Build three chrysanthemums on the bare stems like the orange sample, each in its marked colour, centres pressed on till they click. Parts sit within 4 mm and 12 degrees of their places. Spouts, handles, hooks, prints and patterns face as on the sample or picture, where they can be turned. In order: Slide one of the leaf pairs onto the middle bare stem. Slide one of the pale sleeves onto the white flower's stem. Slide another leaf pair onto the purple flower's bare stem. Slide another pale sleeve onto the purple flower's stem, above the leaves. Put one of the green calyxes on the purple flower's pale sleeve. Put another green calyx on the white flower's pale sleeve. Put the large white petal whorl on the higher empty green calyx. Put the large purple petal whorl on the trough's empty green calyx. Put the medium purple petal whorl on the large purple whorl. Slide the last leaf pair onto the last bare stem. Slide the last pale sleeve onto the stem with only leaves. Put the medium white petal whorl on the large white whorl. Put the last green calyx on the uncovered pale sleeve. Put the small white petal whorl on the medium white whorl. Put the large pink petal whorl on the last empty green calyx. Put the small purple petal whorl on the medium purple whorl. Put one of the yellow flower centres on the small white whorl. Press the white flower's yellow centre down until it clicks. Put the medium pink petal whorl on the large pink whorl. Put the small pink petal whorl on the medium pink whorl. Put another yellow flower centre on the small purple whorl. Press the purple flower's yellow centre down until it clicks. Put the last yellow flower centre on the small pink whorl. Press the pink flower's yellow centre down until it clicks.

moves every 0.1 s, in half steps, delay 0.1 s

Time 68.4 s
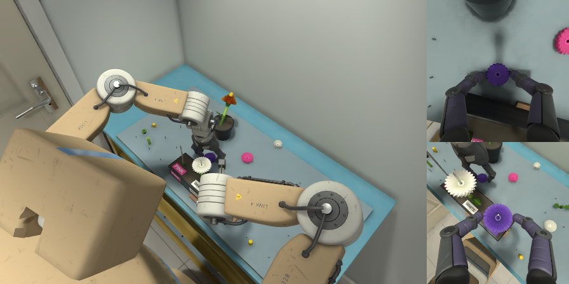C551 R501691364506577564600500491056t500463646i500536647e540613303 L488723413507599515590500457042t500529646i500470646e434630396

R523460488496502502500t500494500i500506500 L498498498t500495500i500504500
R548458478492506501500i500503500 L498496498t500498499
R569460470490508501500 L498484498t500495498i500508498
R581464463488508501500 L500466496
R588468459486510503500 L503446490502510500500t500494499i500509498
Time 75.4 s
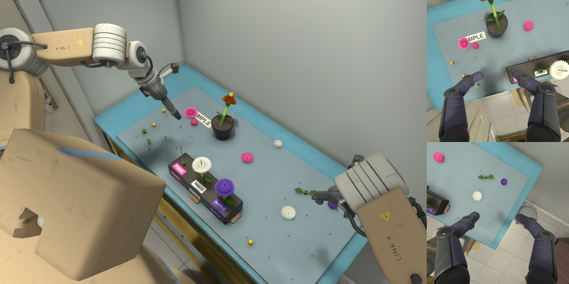C551 R567669336511594533595500467067t500458646i500542647e559603259 L462669421530594517551500414055t500536646i500465647e387602398

hold
hold
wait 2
L500498496
hold
hold
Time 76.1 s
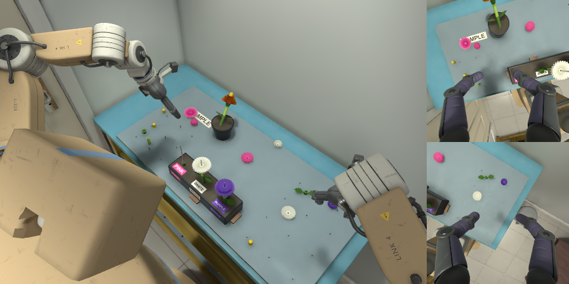C551 R567669336511594533595500467067t500458646i500542647e559603259 L462669421529594518551500414055t500536646i500465647e388602397

hold
B500504503
B500516512
L496498500 B499533523
B498546533
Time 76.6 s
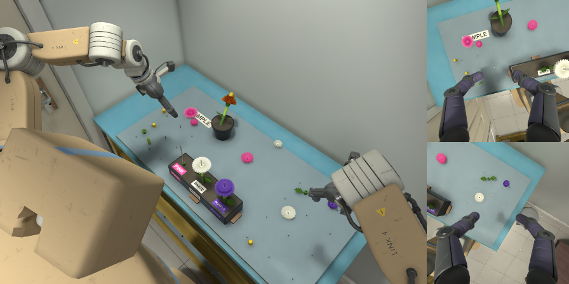C551 R562670343510594534596501470067t500458646i500542647e555603266 L454669425528594519554501416055t500536646i500465647e379602400

B497552537
B498549535
B499540529
B499523517
hold
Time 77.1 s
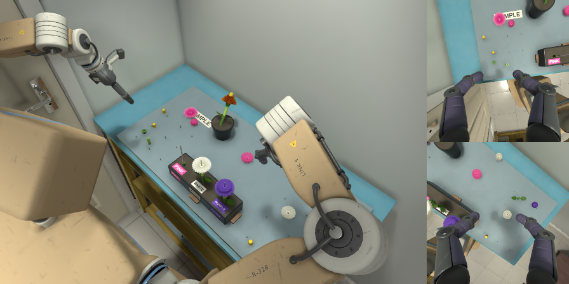C551 R535669369507594534598499481067t500458646i500542647e540603291 L419669439527594521563499422055t500536646i500465647e350602405

hold
hold
hold
hold
R500502500500506500500t500512500i500488500 L502510496500498500500t500488500i500512500
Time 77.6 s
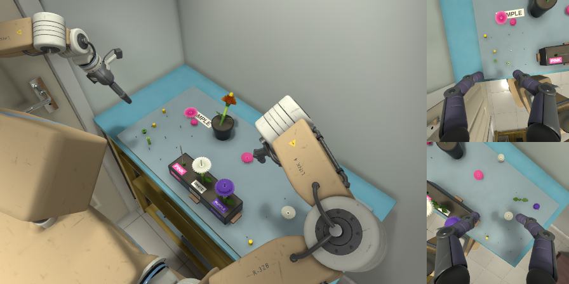C551 R536669369507594534598500481067t500458646i500542647e539603291 L420669438527594521563500422055t500536646i500465647e350602405

R508508499500512500500 L511524491500496500500
R514516499500520500500t500512500i500488500 L517544487500492500500t500487500i500512500
R516520503500526500500t500512500i500488500 L519558486500488500500t500497499i500502499
R520524506500532498500t500512500i500488500 L523570486500486498500t500494498i500507498
R522528506500536498500t500503499i500495499 L525580484500484498500t500496500i500505500
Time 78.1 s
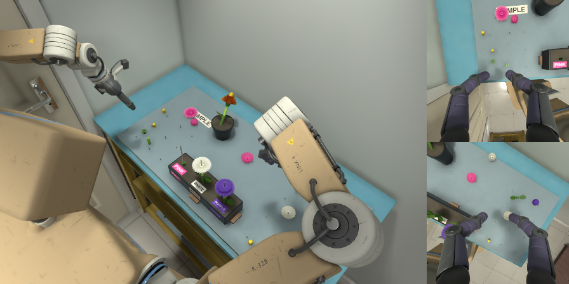C551 R540674370513594532593500463030t500477646i500524647e540605294 L425682436525594523569500428028t500522646i500477646e355606409

R522530506500536500500t500506498i500491497 L525584484500482500500i500503501
R522532506500536500500t500502500i500498500 L523582484500484500500t500498501i500502501
R522530506502538500500t500505499i500494499 L521578486500486498500t500497499i500504499
R520530506502538498500t500504499i500495499 L515568487500486498500t500499500i500501500
R520530504500538500500t500500501i500499500 L509554491502488500500i500501500e535526509
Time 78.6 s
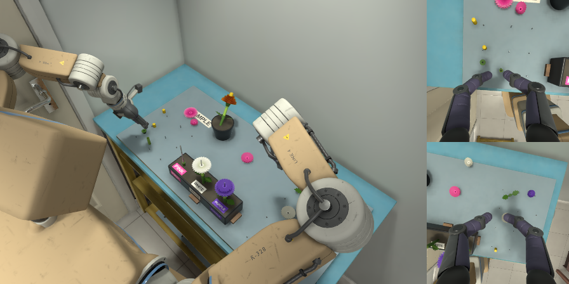C551 R546683372523594526575500434016t500483645i500516645e539608301 L431703433522594526579499438018t500517646i500483646e365616414

R522530506500538500500t500502500i500497499 L504542494502492500500e528520506
R522530506500536500500t500498502i500503502 L502526496t500501500
R521532508500536498500t500498501 L500516498
R520530506500536498500
R522530506500538498500t500499500
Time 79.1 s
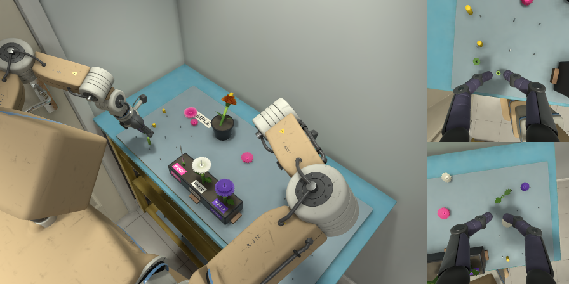C551 R552691373530594517550500413020t500481646i500518647e537613310 L431710432520594528581500441019t500518646i500483646e369619415

R522530506500538500500
R519532508500536500500
R520532506502536500500
R520530506502536498500
R520530506500536498500
